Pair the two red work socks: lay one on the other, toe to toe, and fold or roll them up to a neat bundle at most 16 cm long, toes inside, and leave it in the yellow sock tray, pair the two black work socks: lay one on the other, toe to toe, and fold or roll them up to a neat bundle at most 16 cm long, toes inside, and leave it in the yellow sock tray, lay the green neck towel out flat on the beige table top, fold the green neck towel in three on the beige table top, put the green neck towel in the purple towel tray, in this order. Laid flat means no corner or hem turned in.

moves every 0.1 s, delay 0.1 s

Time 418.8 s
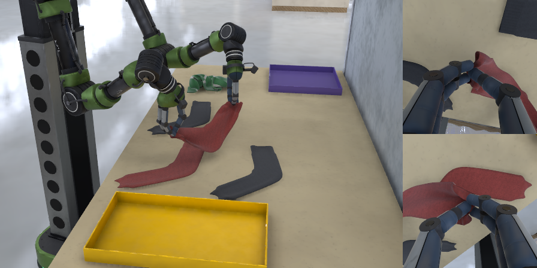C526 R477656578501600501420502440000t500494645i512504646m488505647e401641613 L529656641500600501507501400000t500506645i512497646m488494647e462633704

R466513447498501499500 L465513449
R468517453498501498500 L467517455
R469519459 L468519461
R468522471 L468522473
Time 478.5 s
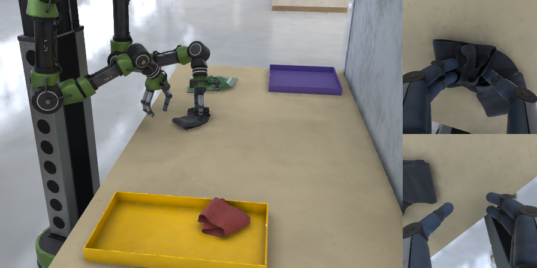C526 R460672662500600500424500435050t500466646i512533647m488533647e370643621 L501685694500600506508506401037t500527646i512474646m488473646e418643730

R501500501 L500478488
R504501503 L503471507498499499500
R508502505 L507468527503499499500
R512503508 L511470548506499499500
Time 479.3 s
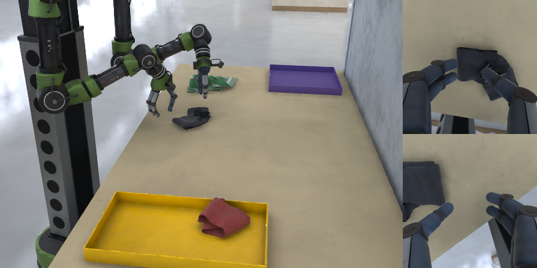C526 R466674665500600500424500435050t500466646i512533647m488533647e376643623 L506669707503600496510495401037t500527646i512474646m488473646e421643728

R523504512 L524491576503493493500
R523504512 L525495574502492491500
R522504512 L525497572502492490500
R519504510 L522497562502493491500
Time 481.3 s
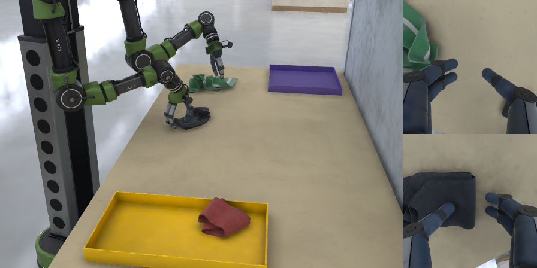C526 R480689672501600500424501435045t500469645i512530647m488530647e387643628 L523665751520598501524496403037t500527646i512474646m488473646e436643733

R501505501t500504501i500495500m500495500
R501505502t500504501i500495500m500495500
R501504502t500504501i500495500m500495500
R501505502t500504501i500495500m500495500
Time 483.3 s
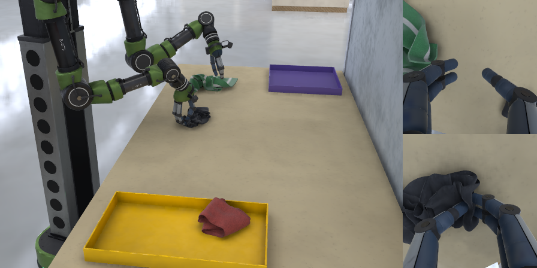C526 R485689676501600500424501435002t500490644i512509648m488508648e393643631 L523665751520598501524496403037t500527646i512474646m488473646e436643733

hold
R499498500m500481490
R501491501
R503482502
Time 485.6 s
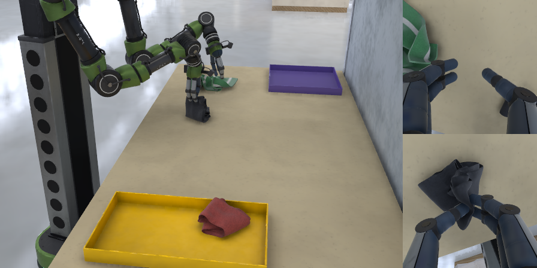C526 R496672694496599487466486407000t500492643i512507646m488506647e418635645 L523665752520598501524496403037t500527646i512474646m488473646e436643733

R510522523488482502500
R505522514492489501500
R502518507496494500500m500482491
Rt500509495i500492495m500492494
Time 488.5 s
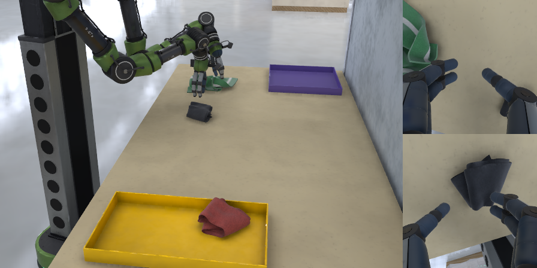C526 R501671709496599485472484405062t500460645i512539646m488539647e427628655 L523665752520598501524496403037t500527646i512474646m488473646e436643733

R500517499
R501530499m500502500
R502537500499501500500
R502537500
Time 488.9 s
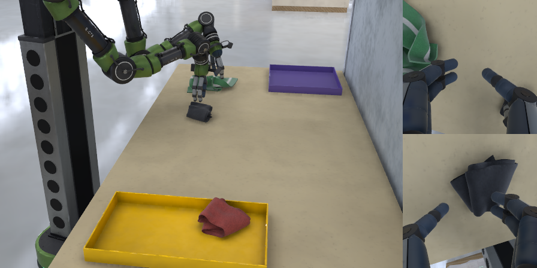C526 R502678709495599485472484405065t500459645i512540646m488540647e427628654 L523665752520598501524496403037t500527646i512474646m488473646e436643733

R502532500
R500522499
R499513498500500500500t500504500i500496500m500496500
R498506497499500500500t500505500i500495500m500495500
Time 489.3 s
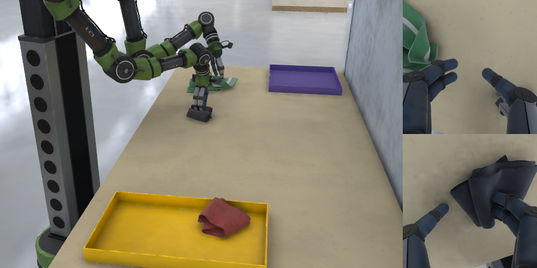C526 R502688709495599484471483406066t500458645i512541646m488541646e427627655 L523665752520598501524496403037t500527646i512474646m488473646e436643733

R498503496498500500500t500505500
R498503495498500500500t500505500i500495500m500495500
R498502495498500501500t500505500i500495500m500495500
R497502495498500501500t500505500m500495500
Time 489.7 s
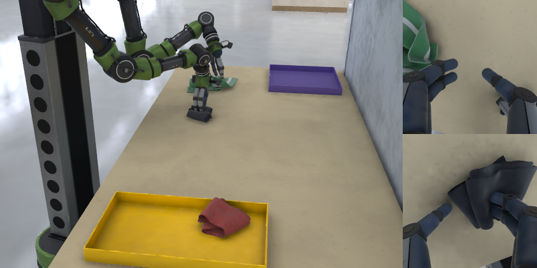C526 R502688708495598481471480406056t500464645i512537646m488537646e428627655 L523665752520598501524496403037t500527646i512474646m488473646e436643733

R497502495497500501500t500505500i500495500m500495500
R497502495497500501500t500505500m500495500
R497502495497500501500t500505500i500496501
R498502495496500501500t500505500i500496501m500496501
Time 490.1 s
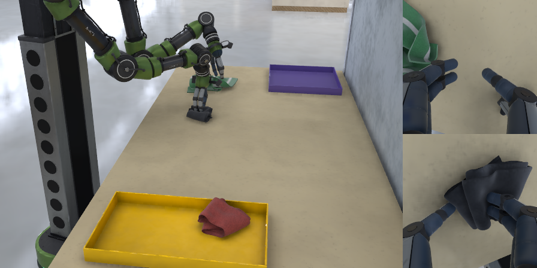C526 R502688707493597477471476407046t500470645i512533646m488533646e428626656 L523665752520598501524496403037t500527646i512474646m488473646e436643733

R498502495496500501500t500505500i500496501m500496501
R497502495495500501500t500505500i500496501m500496501
R497502494494500501500t500505500i500496500m500495500
R497502494493500502500t500505500i500495500m500495500
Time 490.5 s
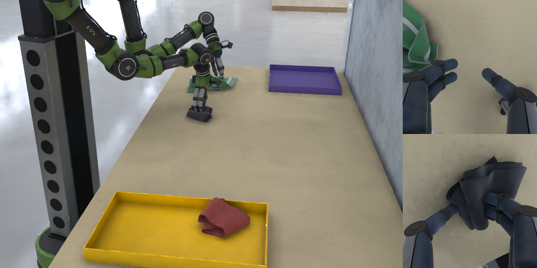C526 R501688706492596472472471409036t500476645i512528646m488528647e429625657 L523665752520598501524496403037t500527646i512474646m488473646e436643733

R497502494493500502500t500505500i500495500m500495500
R497502495493500502500t500505500m500495500
R497502495494500502500t500505500i500496500m500496500
R497502495495500501500t500505500i500496500m500495500
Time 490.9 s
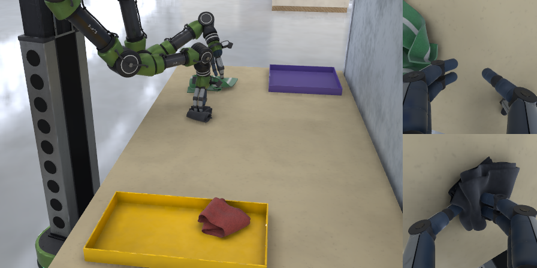C526 R501689704489593464472463411026t500481646i512524646m488524646e431623659 L523665752520598501524496403037t500527646i512474646m488473646e436643733

R497503495497500501500t500505500i500496500
R498503495498500501500t500506499i500496500m500496500
R498503496498500501500t500506499i500496500m500495500
R498502496t500506499i500496500
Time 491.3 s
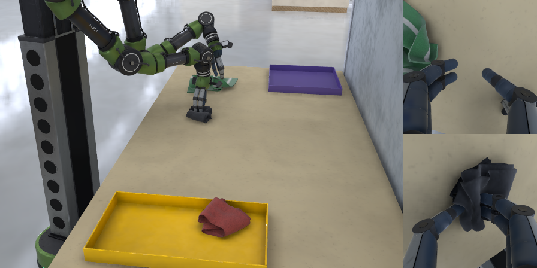C526 R501689703488591461473459413019t500485646i512522646m488521646e432622661 L523665752520598501524496403037t500527646i512474646m488473646e436643733

Rt500505500i500495500m500495500
Rt500501500i500501500m500494500
hold
Rt500506498i500496499m500495499
Rt500515494i500488497m500489496
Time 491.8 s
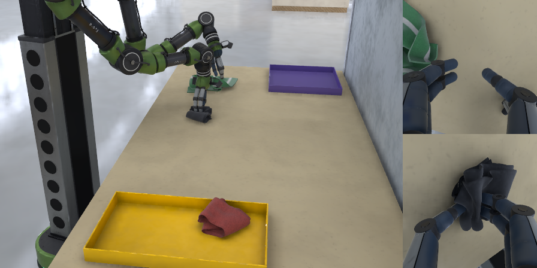C526 R501689703488591459473458413018t500486646i512523647m488519648e432621661 L523665752520598501524496403037t500527646i512474646m488473646e436643733

Rt500523488i500481494m500483493
R498503498t500523487i500481493m500481492
R498502498
R498495499t500520489
R498486499
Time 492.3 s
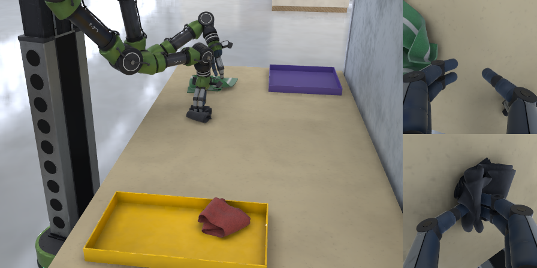C526 R501689703488590459473457414010t500492644i512520646m488518646e432621661 L523665752520598501524496403037t500527646i512474646m488473646e436643733

R498474498503500499500
R498462498505500498500
R498452498511500497500
R498448498516500496500
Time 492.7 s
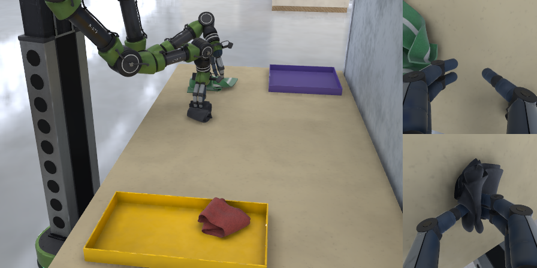C526 R500682702488592462473460412010t500492644i512519646m488518646e431623659 L524665752520598501524496403037t500527646i512474646m488473646e436643733

R498453497518500495500
R498461497516500496500
R498476498510500497500
R499488499505500499500
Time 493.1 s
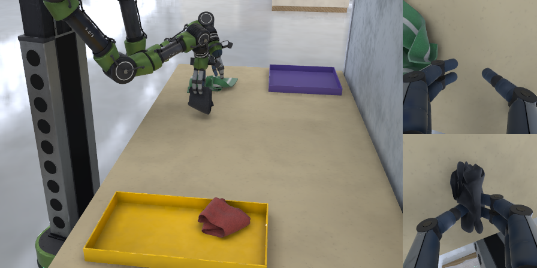C526 R500666702494598479472478407009t500492644i512519645m488518646e427628653 L523665752520598501524496403037t500527646i512474646m488473646e436643733

hold
hold
hold
hold
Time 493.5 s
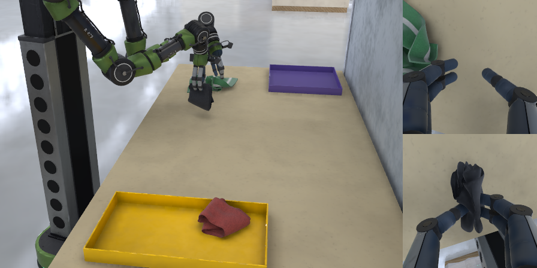C526 R500663702495598483471483406009t500492644i512518645m488518646e426629652 L523665752520598501524496403037t500527646i512474646m488473646e436643733

hold
hold
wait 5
R497498486498498499500
R496498470496496497500
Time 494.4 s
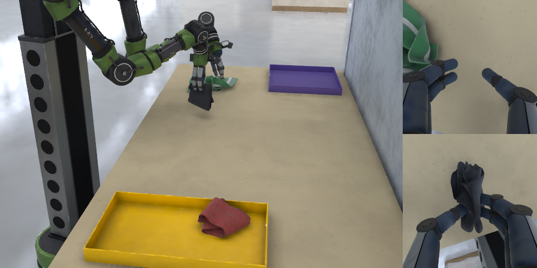C526 R500663702495598483471482406009t500492644i512518645m488518646e426629652 L523665752520598501524496403037t500527646i512474646m488473646e436643733

R494498448493492496500
R492497433490490495500
R491497422488488494500
R490496418486487494500
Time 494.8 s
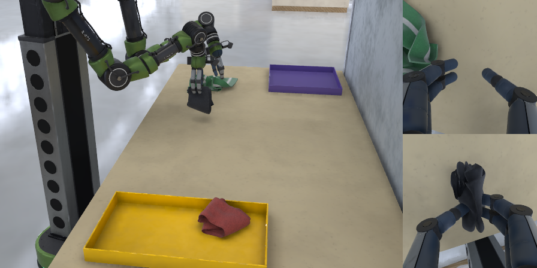C526 R499663688500597476478477405009t500492644i512518645m488518646e422632647 L523665752520598501524496403037t500527646i512474646m488473646e436643733

R490497416486487494500
R490496416486487494500
R490497415486487494500
R490497415485487494500
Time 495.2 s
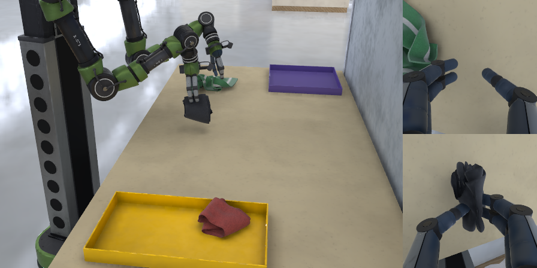C526 R495662660512592463490464407009t500492644i512519645m488518646e412638637 L523665752520598501524496403037t500527646i512474646m488473646e436643733

R490497414485487494500
R490497415485487494500
R490497415486487495500
R490498415487486496500i500483494
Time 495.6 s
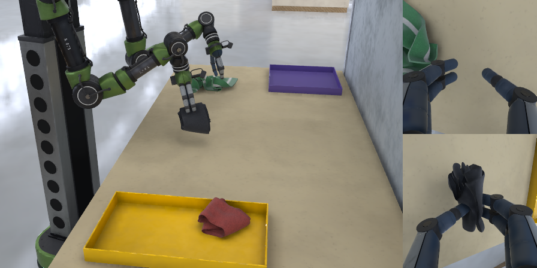C526 R492661631524584451500450414009t500492644i512519646m488518646e401642630 L523665752520598501524496403037t500527646i512474646m488473646e436643733

R490499414488484498500
R490500414490482500500
R490501413491481501500t500519490
R490501413492481501500
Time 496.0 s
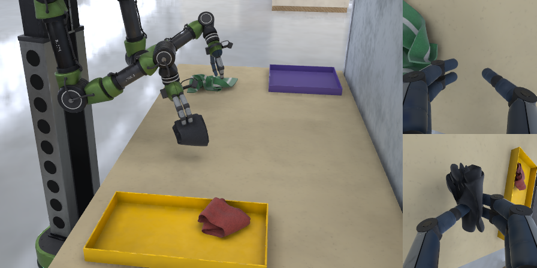C526 R488660603536576446514439422009t500492644i512519646m488518646e392643625 L523665752520598501524496403037t500527646i512474646m488473646e436643733

R490502413491481500500
R491502414490481501500
R491502414490480502500
R491502413490480504500
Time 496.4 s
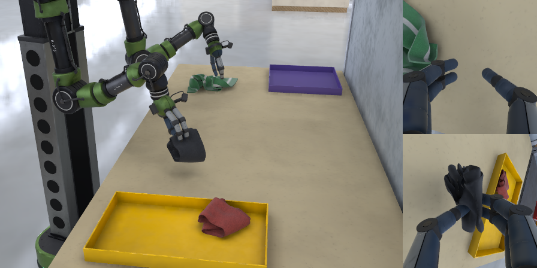C526 R485661574547572449531432433009t500492644i512519646m488518646e391643622 L523665751520598501524496403037t500527646i512474646m488473646e436643733

R491501413492480505500
R491501413493480506500
R491501413494480507500
R491502414495481508500
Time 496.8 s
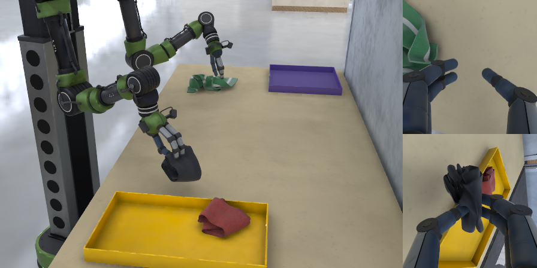C526 R481661545555570455548429449009t500492644i512519646m488518646e398641613 L523665751520598501524496403037t500527646i512474646m488473646e436643733

R491505418496483507500
R492510424498486506500 L499499500
R492517433501491505500
R493523443503495505500
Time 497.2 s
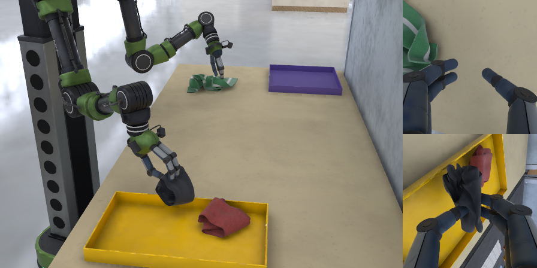C526 R478664518558573464563432463009t500492644i512519646m488518646e406636596 L523665751520598501524496403037t500527646i512474646m488473646e436643733

R491528457
R489530470502500501500
R484532485500500498500
R481532498499500495500
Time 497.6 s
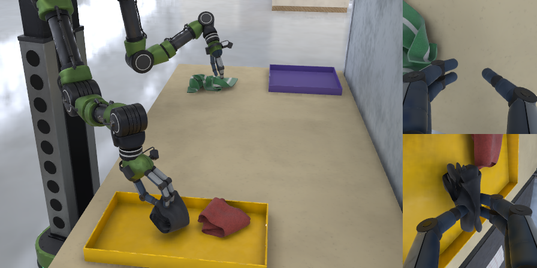C526 R475673501557577469567436464009t500492644i512518646m488518646e409630584 L523665751520598501524496403037t500527646i512474646m488473646e436643733

R479530506497500495500
R480527510497501495500
R483521509497501496500
R487516507498500497500
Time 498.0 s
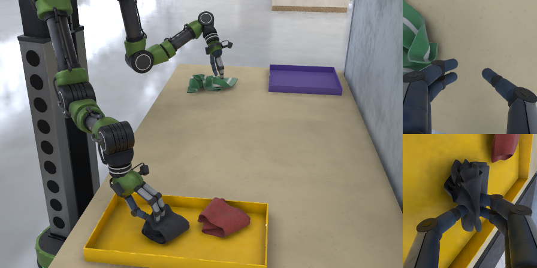C526 R469683501561573468564431465009t500492644i512519646m488518646e404633589 L523665751520598501524496403037t500527646i512474646m488473646e436643733

R492509504
hold
hold
hold
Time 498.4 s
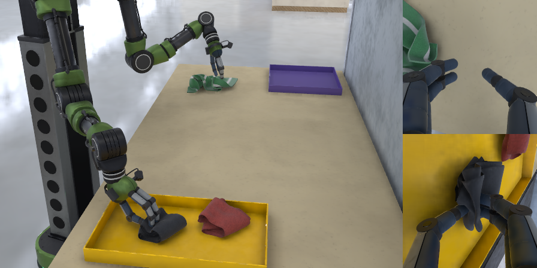C526 R466687503562571466562429466009t500492644i512519646m488518646e401635592 L523665751520598501524496403037t500527646i512474646m488473646e436643733

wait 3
Rt500517491i500485495m500483494
Rt500504497i500494498m500493497
Rt500484501i500507500m500507500
Rt500476502i500513501m500514501
Rt500475501i500514501m500515501
Rt500479501i500513501m500512500
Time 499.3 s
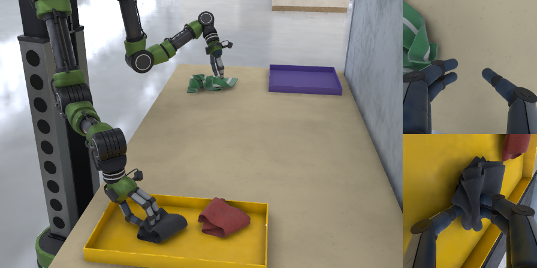C526 R466687503562570466562429466024t500482644i512523646m488523646e401635592 L523665751520598501524496403037t500527646i512474646m488473646e436643733

Rt500480501i500505500m500504500
Rt500480502i500501500
Rt500479502i500498500m500499500
Rt500479502m500499500
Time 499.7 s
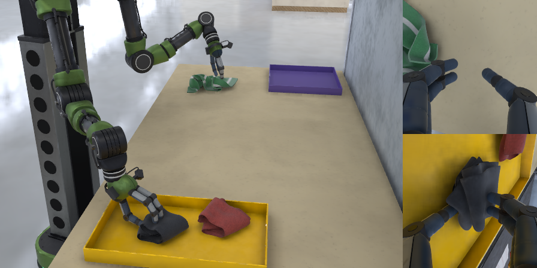C526 R466686503563570466562429467043t500474643i512534647m488533647e401635592 L523665752520598501524496403037t500527646i512474646m488473646e436643733

Rt500478502
Rt500477502
R496506502501500501500t500476502
R495506503502500502500t500475502
R493506504502500504500t500475502
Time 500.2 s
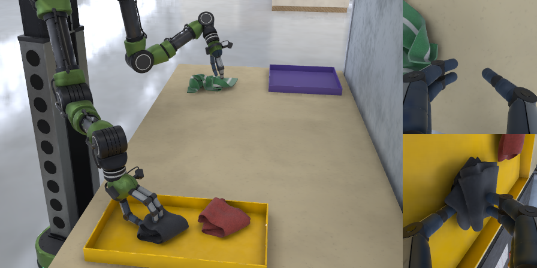C526 R466686503563570466562429467044t500472644i512532647m488532647e401635592 L523665752520598501524496403037t500527646i512474646m488473646e436643733

R492505505503500505500t500474502
R490505505503500505500
R490504505504500505500t500474501
R489504506504500505500
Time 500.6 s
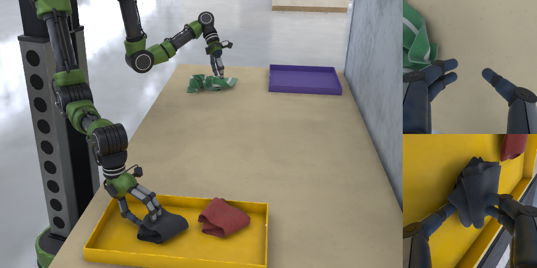C526 R465685504560573467565432465047t500469645i512532647m488532647e401635591 L523665752520598501524496403037t500527646i512474646m488473646e436643733

R488502506504500506500t500475501
R487499507503500506500
R487494507503500506500t500479500
R487488507503500505500t500482500
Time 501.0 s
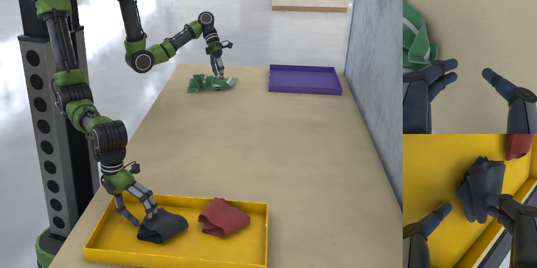C526 R461684505555578470569437463054t500462646i512532647m488532647e402635591 L523665752520598501524496403037t500527646i512474646m488473646e436643733

R489479505t500488499
R492472504501500502500t500496500
R494470503t500513500
R496476503499500500500t500519500
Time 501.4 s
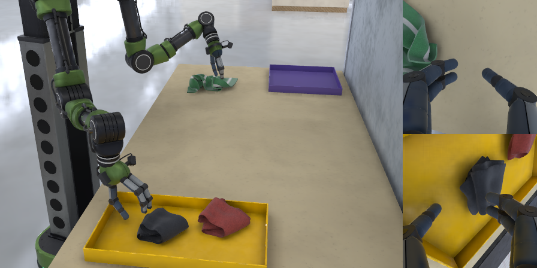C526 R458678507551581472571442461069t500446646i512532647m488532647e401635591 L523665751520598501524496403037t500527646i512474646m488473646e436643733

Rt500517499
Rt500510499
R499498500
hold
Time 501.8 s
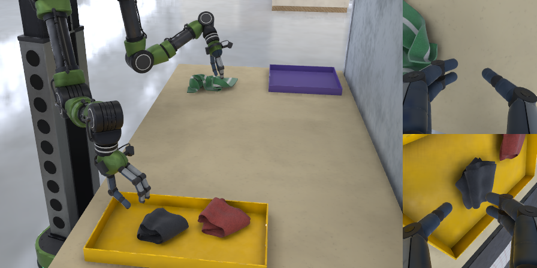C526 R457672508551581472571441462051t500465646i512532647m488532647e401635592 L523665751520598501524496403037t500527646i512474646m488473646e436643733

R499499500t500501500
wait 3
R500500501
hold
hold
R499499501
hold
hold
B501502503
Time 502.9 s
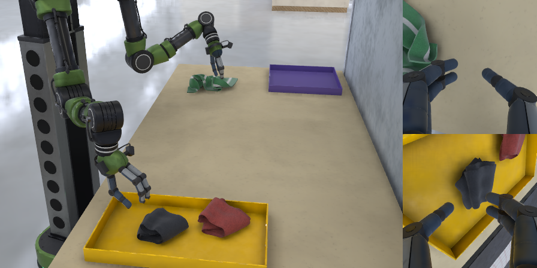C526 R457672508551581472571441462049t500466646i512532647m488532647e401635592 L523665751520598501524496403037t500527646i512474646m488473646e436643733

B503510515
B507523533
B510536550
B512543560
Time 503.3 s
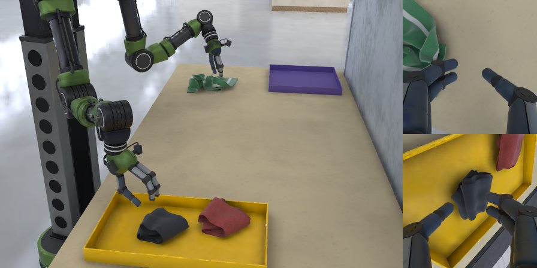C526 R466673514553581475573441464049t500466646i512532647m488532647e408635596 L522664759520598503529497404037t500527646i512474646m488473646e436643738

B512545562
B511541557
B509533546
B506519528
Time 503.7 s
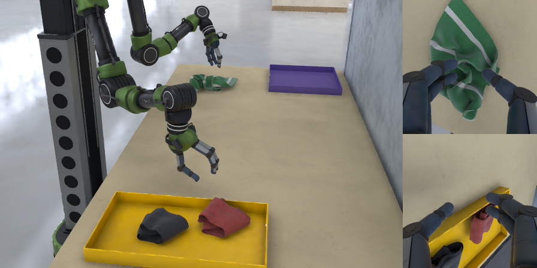C526 R507672547556581483578442478049t500466646i512532647m488532647e434635616 L520666799519598505545496411037t500527646i512474646m488473646e438643761

hold
hold
hold
hold
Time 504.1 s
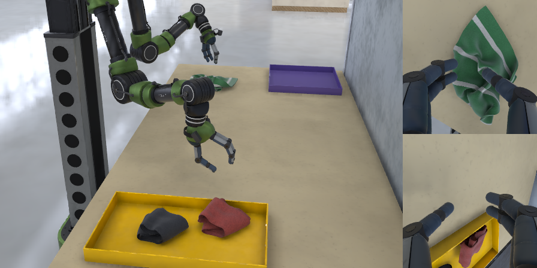C526 R516672556557581486579441482049t500467646i512532647m488532647e440635622 L517665808519598506549496413037t500527646i512474646m488473646e437643767

hold
hold
hold
hold
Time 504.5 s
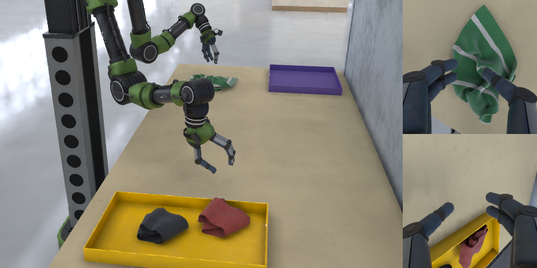C526 R516672556557581486579441482049t500467646i512532647m488532647e440635622 L517665808519598506549496413037t500527646i512474646m488473646e437643767

hold
R499495513499502497500 L500498500500499500500t500508500i500492500m500492500
R499490529497504494500 L503497501500498501500
R498484552495507490500 L505495502499496501500
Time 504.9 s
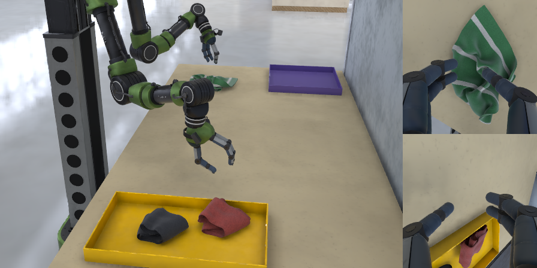C526 R516672556557581486578441481049t500467646i512532647m488532647e440635622 L517665808519598506549496413039t500529646i512473646m488473647e437643767

R498480567495509488500 L507494502499495501500
R498480578496510489500 L507494502499493502500
R498482582499511492500 L508495501499493502500
R498489585501511495500 L509497501499493502500
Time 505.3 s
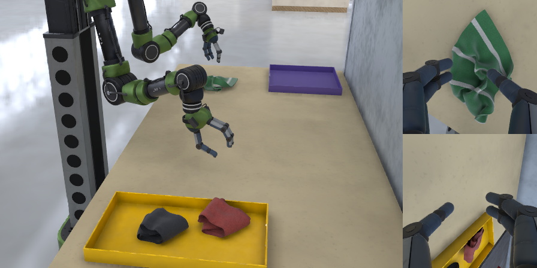C526 R517666576564572475569431478049t500467646i512532647m488532647e429641637 L519663808517598506554496416052t500535646i512466646m488466646e439643768

R499494585504512496500 L510498501499493502500
R499498586507512496500 L509499501499493502500
R499499586509512496500 L509499501499493502500
R498500587512511497500 L509499501499493502500
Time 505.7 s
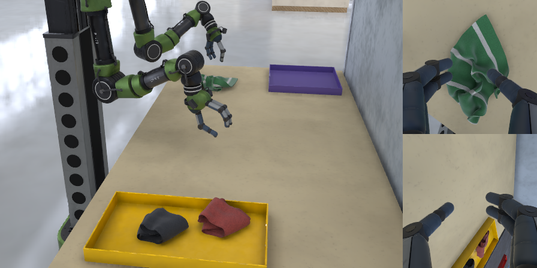C526 R517663605564569467561428467049t500467646i512532647m488532647e419643648 L522663808514599507561497421052t500535646i512466646m488466646e442642770

R498500586514511499500 L509499501499493502500
R499500586516512501500 L509499500499493502500
R500500586518512503500 L509499500499492502500
R500499586518512505500 L509499501499493501500
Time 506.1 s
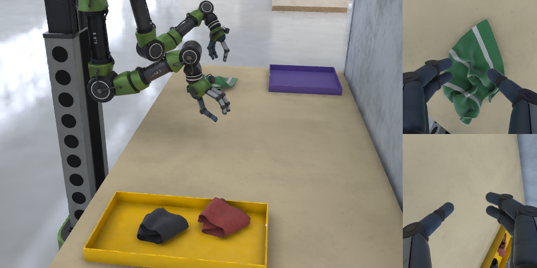C526 R518663634561572468553432449049t500467646i512532647m488532647e414644650 L526663809510599506567498426052t500535646i512466646m488466646e444642771

R500499586519511507500 L509499501499493501500
R500499586517511510500 L509499501499493502500
R500499586516510513500 L509499500499493502500
R501499586514510515500 L509499501499493502500
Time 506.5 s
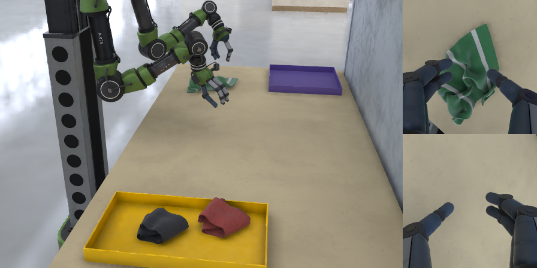C526 R519663663552582475548448430049t500467646i512532647m488532647e420643651 L529663809508600506573498432052t500535646i512466646m488466646e447641772

R501499586512509517500 L509499501499493502500
R501499587508508518500 L509499501499493502500
R501498587505506519500 L509499500499492502500
R501498587505507517500 L509499501499492502500
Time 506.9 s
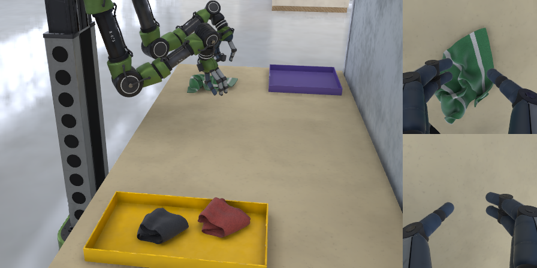C526 R519663692534592482547467418049t500467646i512532647m488532647e435641659 L532663810504600505579500438052t500535646i512466646m488466646e450640774

R501498586506508514500 L508499501499493502500
R500498586508510511500 L508499501499493501500
R500499585509511509500 L508500500499493502500
R500500583510512507500 L508503500499493502500
